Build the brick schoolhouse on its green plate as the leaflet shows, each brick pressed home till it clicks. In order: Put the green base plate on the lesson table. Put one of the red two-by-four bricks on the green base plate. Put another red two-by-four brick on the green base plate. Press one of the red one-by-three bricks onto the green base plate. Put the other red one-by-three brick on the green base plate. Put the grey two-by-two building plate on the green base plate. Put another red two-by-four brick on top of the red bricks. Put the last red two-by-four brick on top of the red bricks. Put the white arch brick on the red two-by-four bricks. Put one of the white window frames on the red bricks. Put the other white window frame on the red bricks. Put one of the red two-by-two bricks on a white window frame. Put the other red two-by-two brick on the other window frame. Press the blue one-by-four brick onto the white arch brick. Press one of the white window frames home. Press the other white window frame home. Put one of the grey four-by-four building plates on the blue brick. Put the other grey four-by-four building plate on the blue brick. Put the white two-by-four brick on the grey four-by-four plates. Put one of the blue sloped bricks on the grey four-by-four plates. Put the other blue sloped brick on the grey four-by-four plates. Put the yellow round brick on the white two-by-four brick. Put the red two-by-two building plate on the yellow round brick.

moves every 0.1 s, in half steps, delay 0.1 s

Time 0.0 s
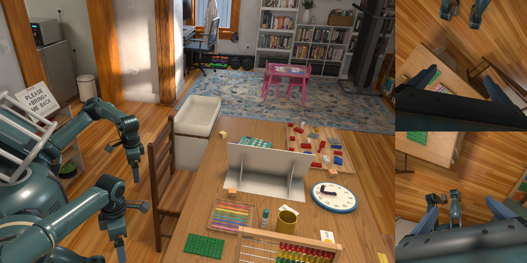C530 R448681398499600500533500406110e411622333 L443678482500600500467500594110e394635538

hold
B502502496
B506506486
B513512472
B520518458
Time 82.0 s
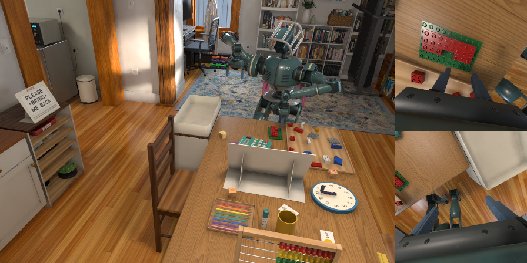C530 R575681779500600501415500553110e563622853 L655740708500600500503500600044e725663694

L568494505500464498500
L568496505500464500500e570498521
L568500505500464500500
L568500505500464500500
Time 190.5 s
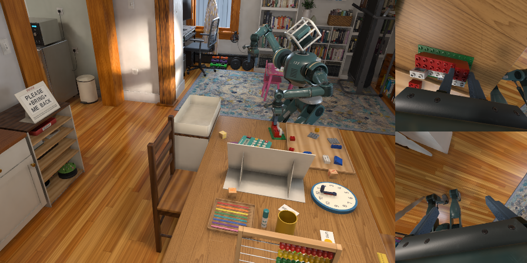C530 R623681871501600500466500594110e659622936 L643741711500600500503500600036e716672701

hold
L500496500
L500480500
L503464496
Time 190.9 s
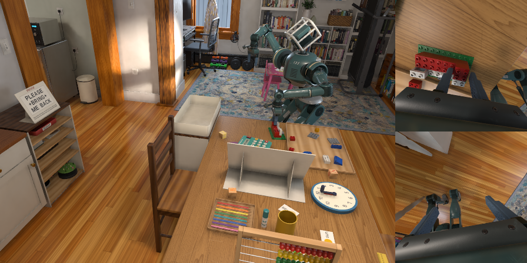C530 R623681871501600500466500594110e659621936 L643740711500600500503500600039e716672701

L518466474500502500500
L537480450500504500507
L552490430500506500500
L559496421500506500500
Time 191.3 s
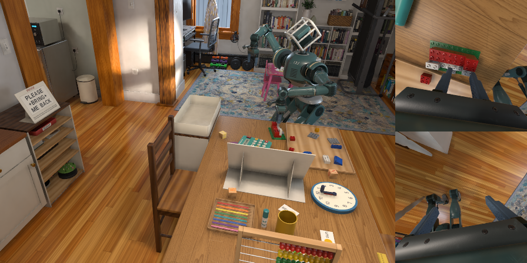C530 R623681871501600500466500594110e659621936 L648734703500600500505500600045e721671700

L562500415500506500500
L561502417500506500500
L554500427500506500500
L544500441
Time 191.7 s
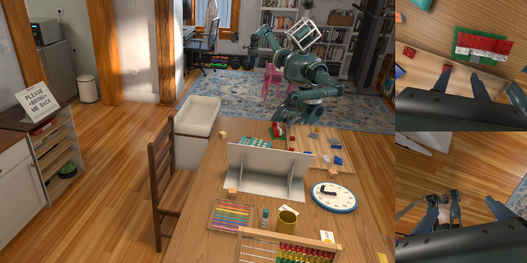C530 R623681871501600500466500594110e659621936 L661734686500600500509500600046e734671700

L534500456500502500500
L525502467
L512504483498502498500
L503506494
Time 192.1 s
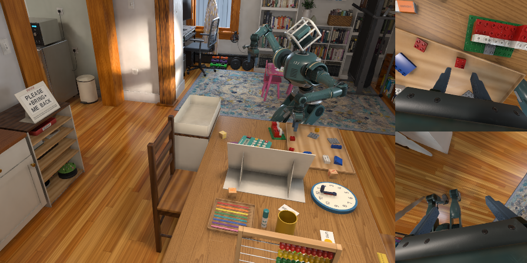C530 R623681871501600500466500594110e659621936 L668734677499600500511500599046e739672700

L498504502500500500500
hold
L500500500
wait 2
L498512502500502500500
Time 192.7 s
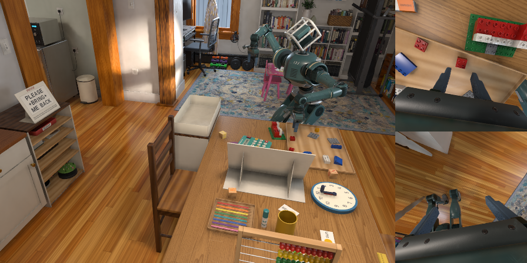C530 R623681871501600500466500594110e659621936 L668734677500600500511500599046e739672700

L496526501
L496538501500502500500
L500546502
L500548500
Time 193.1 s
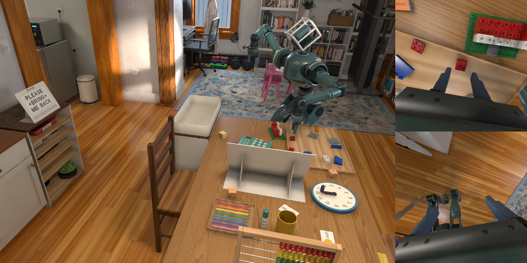C530 R623681871501600500466500594110e659621936 L667739677500600500513500599046e738673700

L500546498e490502499
L500540500e490498497
L500532502
L500520500
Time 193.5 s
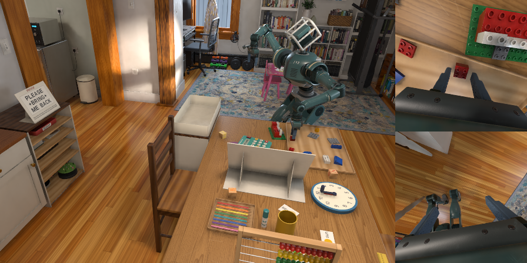C530 R623681871501600500466500594110e659621936 L667749677500600500513500599046e736673700

L502510500500500500474
hold
hold
L500498498
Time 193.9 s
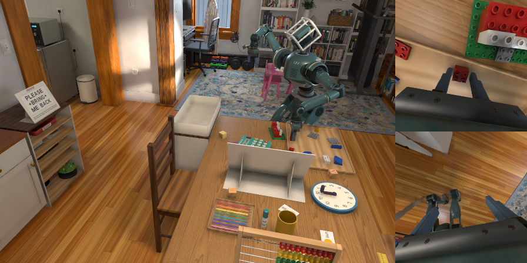C530 R623681871501600500466500594110e659621936 L667752677500600500513500599037e735674700

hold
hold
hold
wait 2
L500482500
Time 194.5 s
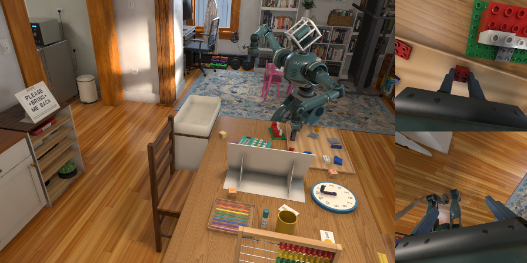C530 R623681871501600500466500594110e659621936 L667752677500600500513500599030e735674700

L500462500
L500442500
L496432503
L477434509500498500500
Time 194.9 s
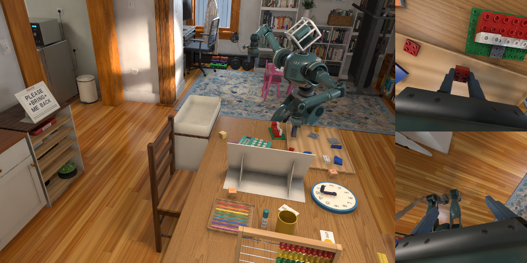C530 R623681871501600500466500594110e659621936 L667742677500600500513500599031e737673700

L455450516500494500500
L432472525500492498500
L419490530500492498500
L421500532500492500500
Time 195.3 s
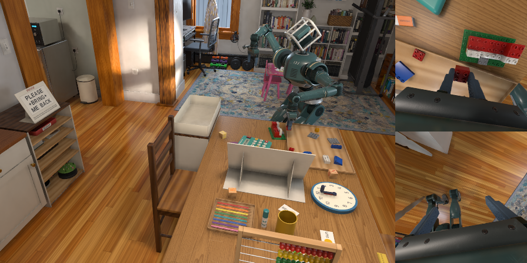C530 R623681871501600500466500594110e659621936 L656733681500600500508500600030e731671700

L436502526500492502500
L451500520500494502500
L466500514500496500500
L483504506
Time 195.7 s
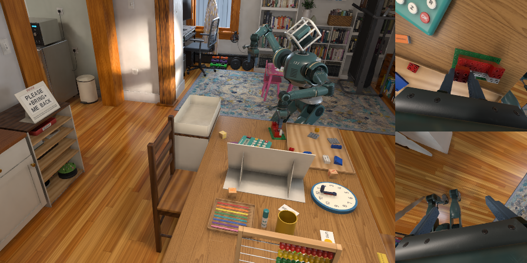C530 R623681871501600500466500594110e659621936 L643733686500600500503500600030e718671700

L496506501
hold
hold
hold
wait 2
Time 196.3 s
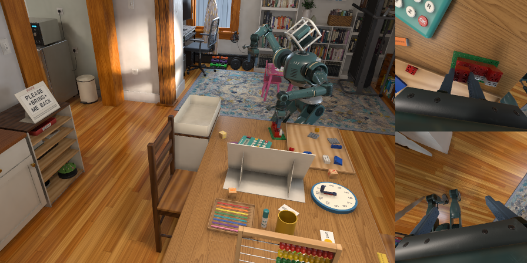C530 R623681871501600500466500594110e659621936 L642734687500600500503500600030e715671701

L498508500e498496502
L496514499e498498502
L496518499e496504501
L500522500e498506502
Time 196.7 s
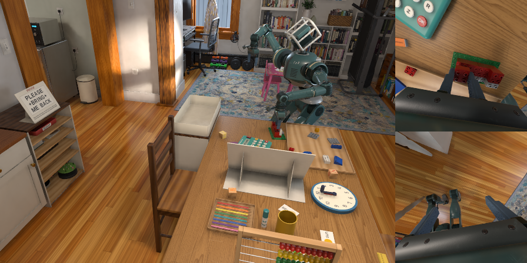C530 R623681871501600500466500594110e659621936 L641736687500600500503500600030e715671701

L502522500
L502518500
L502514500
L500510500
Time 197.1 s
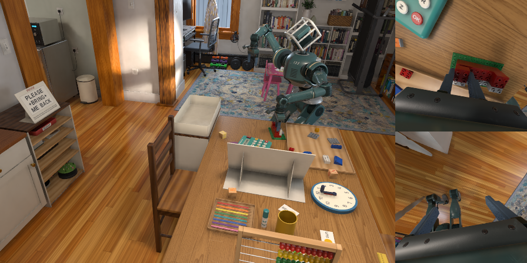C530 R623681871501600500466500594110e659621936 L642740687500600500503500600030e714672701

hold
hold
hold
hold
L500502500
hold
hold
L500504500
L500506500
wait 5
L502516500
L502526500
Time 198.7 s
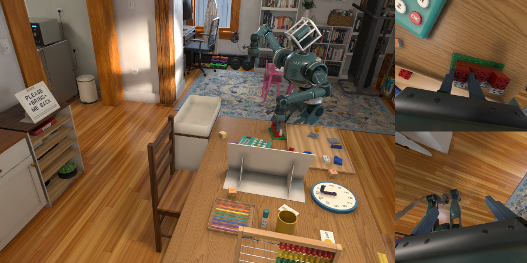C530 R623681871501600500466500594110e659621936 L642741687500600500503500600030e714672701

L502526500500500500500
L502526500
hold
hold
hold
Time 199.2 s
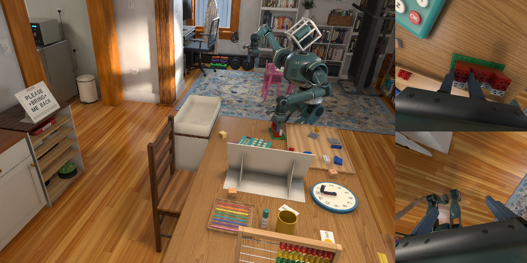C530 R623681871501600500466500594110e659621936 L642742687500600500503500600030e714673701

L502514500
L502502500500500500510
L502500500500500500509
hold
hold
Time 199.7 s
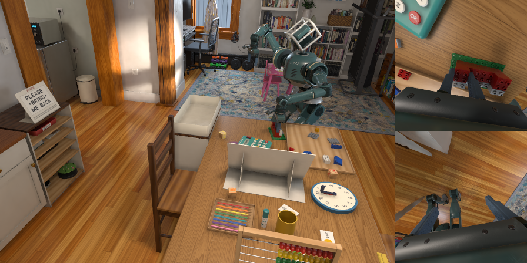C530 R623681871501600500466500594110e659622936 L642742687500600500503500600030e715673701

hold
hold
L500496500
L500480500
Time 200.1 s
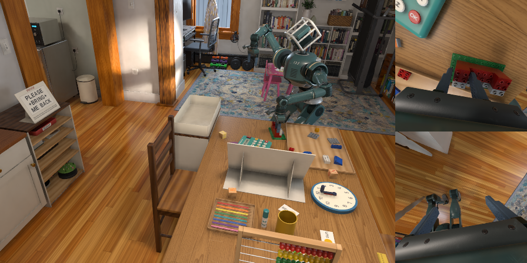C530 R623681871501600500466500594110e659621936 L642742687500600500503500600039e715673701

L502462498
L523462491500502500500
L549472482500502500491
L574488472500504498500
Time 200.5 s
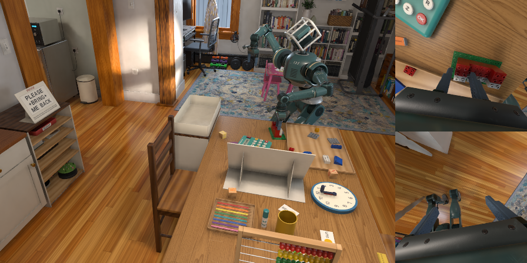C530 R623681871501600500466500594110e659621936 L644736686499600500503500600039e718671700

L591496466
L600500463500504500500
L600500463500506500500
L596500464
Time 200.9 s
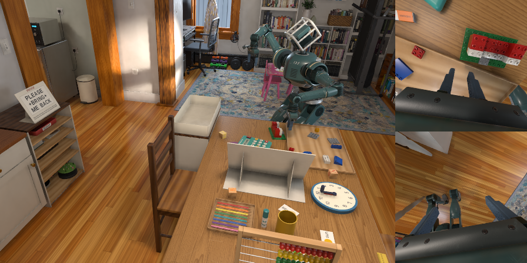C530 R623681871501600500466500594110e659621936 L663734679500600499506501600030e735671700

L598500465502504500500
L598500465502506500500
L598500463
L598500463500504498500
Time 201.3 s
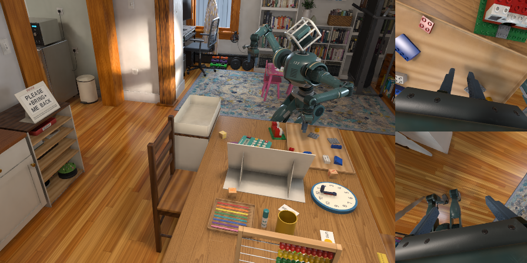C530 R623681871501600500466500594110e659621936 L684734671499600500510500599030e752672703

Re500500500 L598502465500504498500e559510526
L600506463500504500500
L596510464500504500500
L598518465498506498500
